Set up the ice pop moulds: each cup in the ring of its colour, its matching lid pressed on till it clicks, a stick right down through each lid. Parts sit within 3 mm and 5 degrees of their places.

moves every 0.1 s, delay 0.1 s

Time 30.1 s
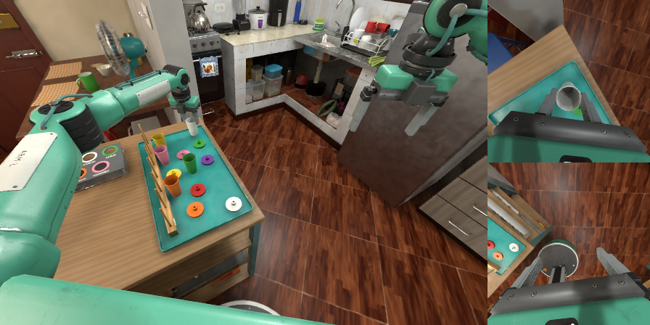C546 R578566336500600499599500486110e645530275 L444621431504598517596500474046e404560335

L484446491
L474452487e480477490
L465459483
L459467479
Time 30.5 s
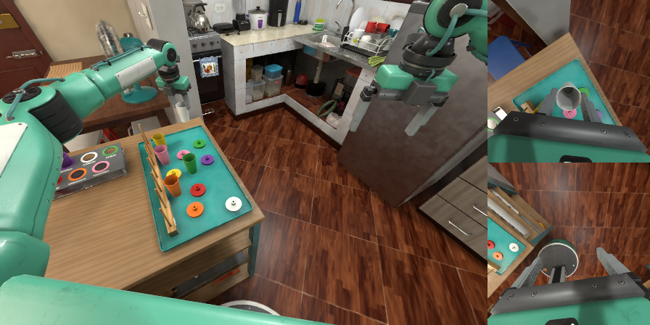C546 R578566336500600499599500486110e645530275 L438602428504598518596501474046e397552332

L454477477
L451484476
L450490475e466497475
L449494475
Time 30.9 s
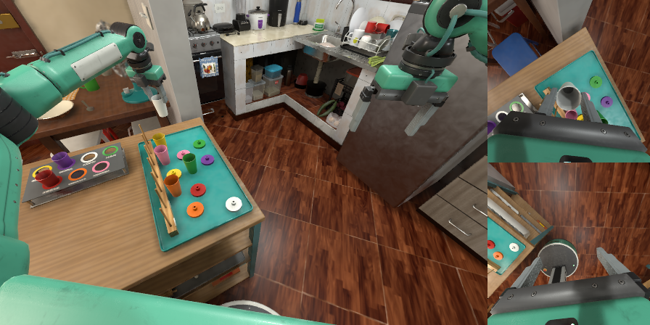C546 R578566336500600499599500486110e645530275 L416591418504598517596500474046e378548320

L449496474
L449499474
L449500475
L449499475
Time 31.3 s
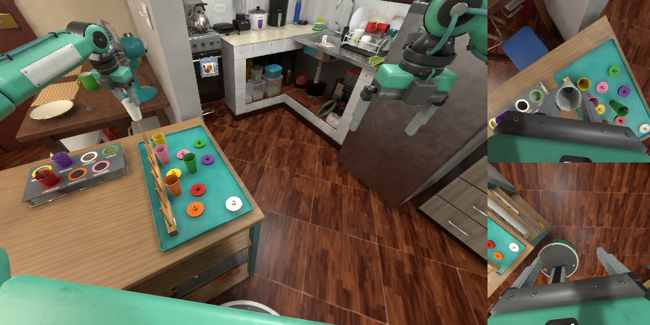C546 R578565336500600499599500486110e645530275 L394590408504598517596500474046e365549308

L450499474e478502473
L450499474e480500473
L450502475
L450506475
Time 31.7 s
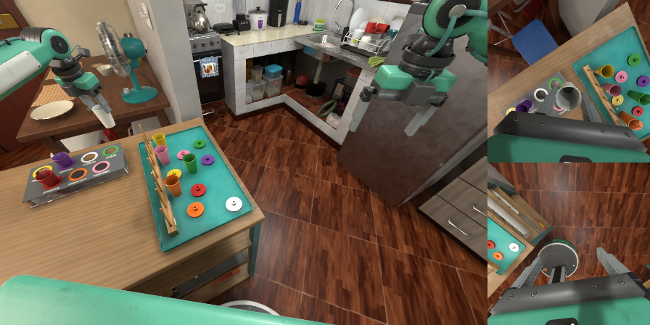C546 R578566336500600499599500486110e645530275 L375590399504598517596500474046e357550298

L454515478500500500500
L459526479
L468538484
L478545488
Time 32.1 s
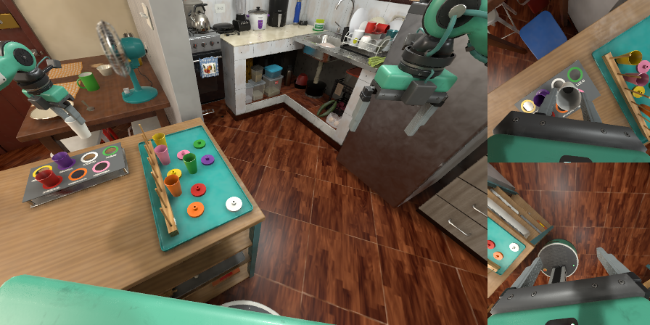C546 R578566337500600499599500486110e645530276 L354599390505598517596500473046e350555286

L489541493
L496530497
L500515499
hold
